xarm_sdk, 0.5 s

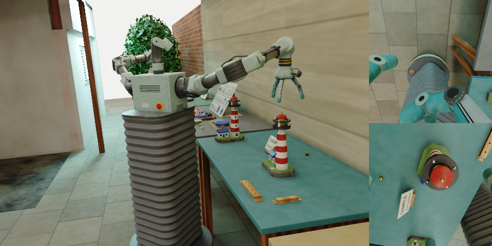R 119 -688 388, 0 1 -100, -47 88 0, 142, tips 0 -82 147, 71 41 147, -70 41 147. L 481 407 381, -1 0 -100, 96 -28 -1, 76, tips 0 -26 103, 49 -28 147, -49 -28 146. Base. Camera -1359 -1099 643, 80 55 -23, 55 -83 -7
right.set_servo_cartesian([118.8, -688.2, 387.7, 179.9, 0.4, -152.2])
right.set_gripper_position(850)
right.move_thumb(0.0, -82.3, 146.6)
right.move_index(70.6, 40.7, 147.0)
right.move_middle(-70.4, 40.7, 146.6)
left.set_servo_cartesian([480.7, 406.5, 380.9, -179.3, 0.5, 73.6])
left.set_gripper_position(456)
left.move_thumb(0.0, -26.0, 103.2)
left.move_index(48.7, -27.5, 146.7)
left.move_middle(-48.9, -28.2, 146.4)
base.move(0.0, 0.0, 0.0)

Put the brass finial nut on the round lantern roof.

right.set_servo_cartesian([106.9, -697.6, 383.3, 179.7, 1.1, -152.2])
right.move_thumb(0.0, -82.5, 146.3)
right.move_index(70.9, 40.8, 146.8)
right.move_middle(-70.4, 40.7, 146.7)
left.set_servo_cartesian([469.0, 397.2, 389.4, -179.8, -0.1, 73.6])
left.move_thumb(0.0, -26.6, 105.9)
left.move_index(48.6, -27.5, 146.6)
left.move_middle(-48.8, -28.2, 146.3)
base.move(-76.3, -79.0, 10.9)
